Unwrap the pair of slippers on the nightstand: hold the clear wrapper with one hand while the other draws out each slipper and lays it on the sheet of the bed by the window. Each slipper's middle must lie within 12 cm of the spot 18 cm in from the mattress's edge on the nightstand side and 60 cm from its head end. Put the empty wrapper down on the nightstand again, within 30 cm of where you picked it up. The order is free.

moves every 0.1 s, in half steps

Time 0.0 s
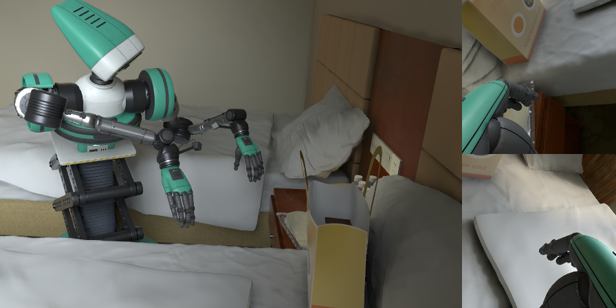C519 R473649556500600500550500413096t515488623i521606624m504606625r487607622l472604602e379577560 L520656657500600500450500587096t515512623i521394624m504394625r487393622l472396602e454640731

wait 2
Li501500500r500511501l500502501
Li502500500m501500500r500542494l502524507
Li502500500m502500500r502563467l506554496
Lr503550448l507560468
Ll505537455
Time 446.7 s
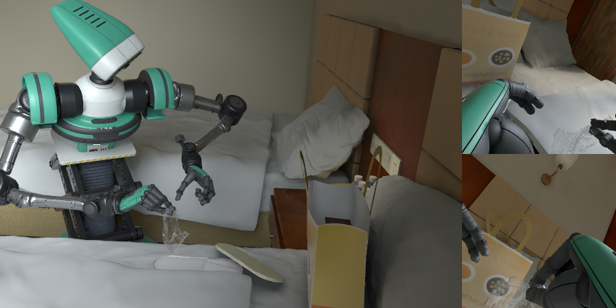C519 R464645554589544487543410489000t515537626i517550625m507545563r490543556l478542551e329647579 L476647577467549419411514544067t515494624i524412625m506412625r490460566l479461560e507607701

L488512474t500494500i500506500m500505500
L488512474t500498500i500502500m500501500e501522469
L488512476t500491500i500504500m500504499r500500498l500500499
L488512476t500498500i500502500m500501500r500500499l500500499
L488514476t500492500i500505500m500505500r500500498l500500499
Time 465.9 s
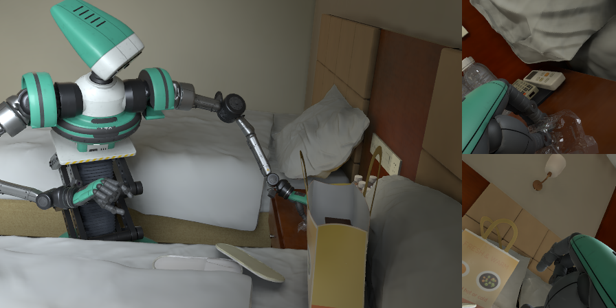C519 R432642553589544487543410489030t515516625i515578625m506544574r490540566l479539559e299631582 L587701649536591480414540531000t515461625i524450625m509449627r490457556l478458551e506606705

L485506506
hold
hold
hold
hold
L500498500t502479492i497508497m496512494
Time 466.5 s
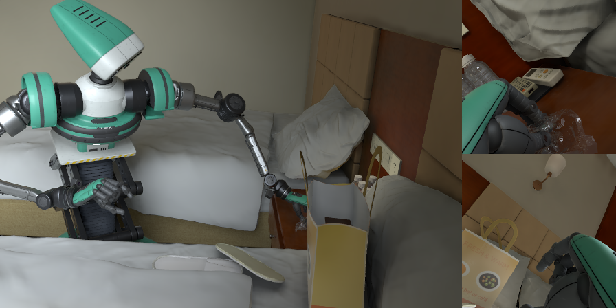C519 R432642553589544487543410489030t515516625i515578625m506544574r490540566l479539559e299631582 L585702650535591480414540531000t515461625i524450625m509449627r490457556l478458551e505606705

L502496500t501490496i499498500m498501497r500501502l500501501
L504494499t500513500i501482502m500481500r500501503l501501503
L504494499t500530500i501469501m502470500r500502508l501503506
L504494499t500533500i501471499m500469499r500501505l501502507
L502494498t500520499i499481498
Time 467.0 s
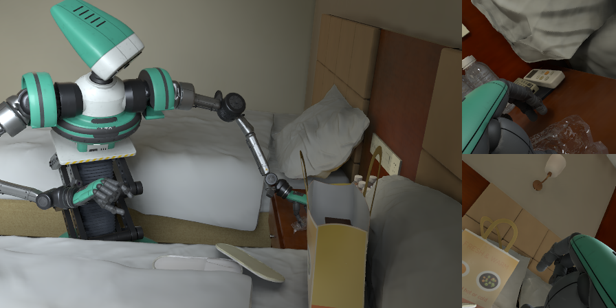C519 R432642553589544487543410489030t515516625i515578625m506544574r490540566l479539559e299631582 L586701649535591480414540530054t515488625i525419626m506419626r490459563l479461558e506606705

L502494498m500492499r500500502l500500502
L504494497r500500502l500500501
Lr500500502
L502496500r500500502
L502496500
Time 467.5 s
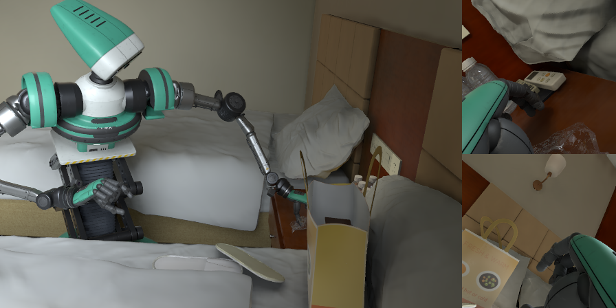C519 R432642553589544487543410489030t515516625i515578625m506544574r490540566l479539559e299631582 L587700649535591480414540531062t515492624i524414625m506415625r490459565l478461559e506605705

L504494499
L504494499
L504494499
L502490500
L500484500
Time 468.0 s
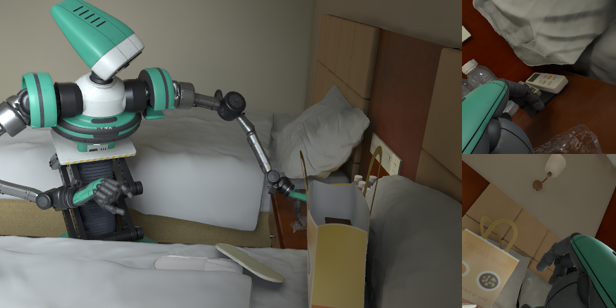C519 R432642553589544487543410489030t515516625i515578625m506544574r490540566l479539559e299631582 L588698649535591480414540531062t515492624i524414625m506415625r490459566l478461559e506605706

L500480500
L500480500
L500480500
L498480500
L500480502
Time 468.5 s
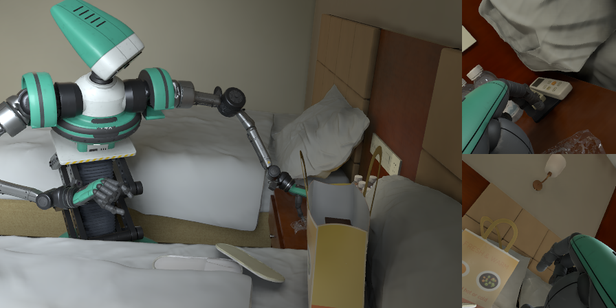C519 R432642553589544487543410489030t515516625i515578625m506544574r490540566l479539559e299631582 L588693649536591480414540531062t515492624i524414625m506415625r490459566l478461559e505601708

L500480500
L500476500
L500472500
L500468500
L500466500
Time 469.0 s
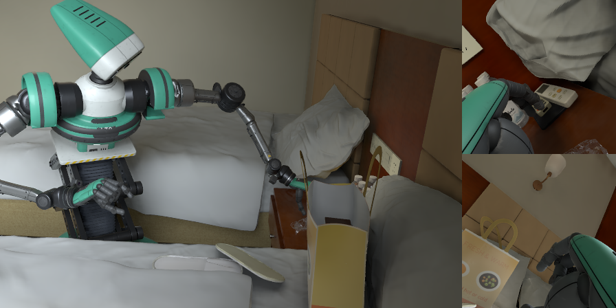C519 R432642553589544487543410489030t515516625i515578625m506544574r490540566l479539559e299631582 L588686649536591480414541530062t515492624i524414625m506415625r490459566l478461559e505597710

L502466500
L500466500
L500466500
L500468500
L500480500
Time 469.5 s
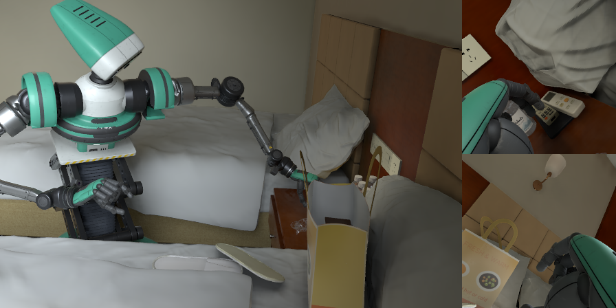C519 R432641553589544487543410489030t515516625i515578625m506544574r490540566l479539559e299631582 L588678649536591479414540530062t515492624i524414625m506415625r490459566l478461559e504592713

hold
hold
hold
hold
L483488493502508502500t500503500i500497500m500497500
L463476484505514503500t500509500i500492500m500491500
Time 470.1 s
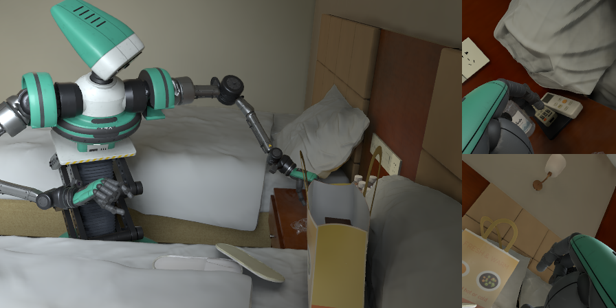C519 R432642553589544487543410489030t515516625i515578625m506544574r490540566l479539559e299631582 L586676648534592479415539534066t515493624i524413626m506413625r490459566l478461559e503590714

L448466478507520503500t500514500i500487500m500486500
L439462473509524503500t500516499i500485500m500484500e482466527
L435458472509528505500t500512499i500489499m500488500
L435458470507528505500i500494499
L435458472507528505500
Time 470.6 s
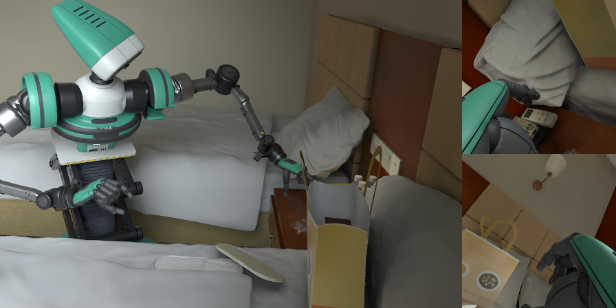C519 R432641553589544487543410489030t515516625i515578625m506544574r490540566l479539559e299631582 L569666640527594479423534555096t515512623i524394624m506394626r490459566l478461559e499581720

L435460472507526505500
L435458470507526505500
L435458470507526505500
L435458470507528505500
L435458472507528505500
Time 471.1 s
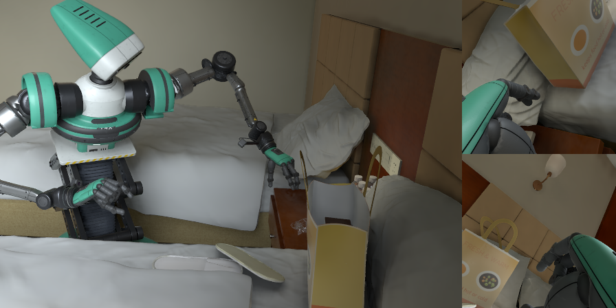C519 R432642553589544487543410489030t515516625i515578625m506544574r490540566l479539559e299631582 L552655633518596480438527574096t515512623i524394624m506394626r490459566l478461559e495568720

L435458472509526505500
L437458469509526503500
L435458470507526503500
L435458470507526505500
L435458470507528505500
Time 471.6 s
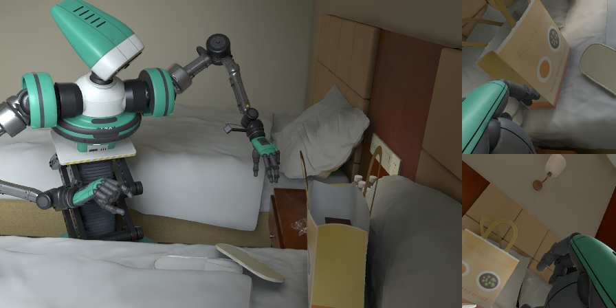C519 R432641553589544487543410489030t515516625i515578625m506544574r490540566l479539559e299631582 L535644625511598484456519588096t515512623i524394624m506394626r490459566l478461559e491551713

L435458470507528505500
L435458470507526505500
L435458470507526505500
L435460470507526505500
L437460471507526505500e466458467
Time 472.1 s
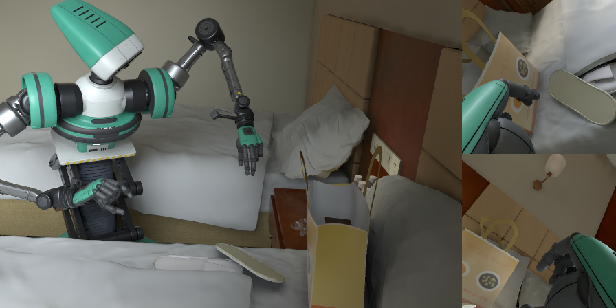C519 R432642553589544487543410489030t515516625i515578625m506544574r490540566l479539559e299631582 L519635618504599488476513596096t515512623i524394624m506394626r490459566l478461559e482536703

L443464474507524505500e469468472
L454470479505518503500e477478483
L474484488502510502500e489490492
Le498498500
R500500500
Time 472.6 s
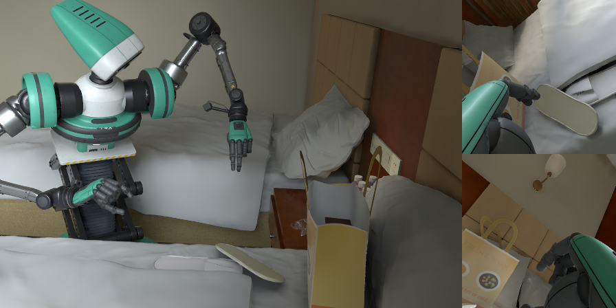C519 R432642553589544487543410489030t515516625i515578625m506544574r490540566l479539559e299631582 L509629613501600492489508599096t515512623i524394624m506394626r490459566l478461559e477530698

hold
L500498500
hold
L500498500
L500498500
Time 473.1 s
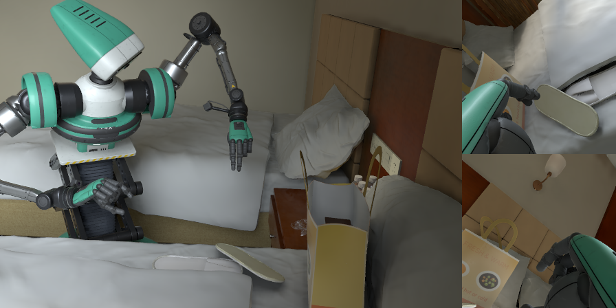C519 R432642553589544487543410489030t515516625i515578625m506544574r490540566l479539559e299631581 L509629613501600491489509599096t515512623i524394624m506394626r490459566l478461559e477531699

hold
L500498500
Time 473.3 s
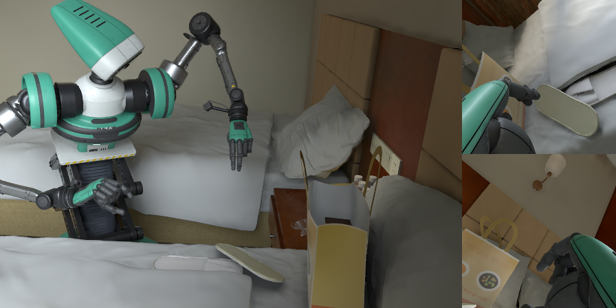C519 R432642553589544487543410489030t515516625i515578625m506544574r490540566l479539559e299631581 L509629613501600491489509599096t515512623i524394624m506394626r490459566l478461559e477531699

hold
hold
hold
hold
hold
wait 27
done
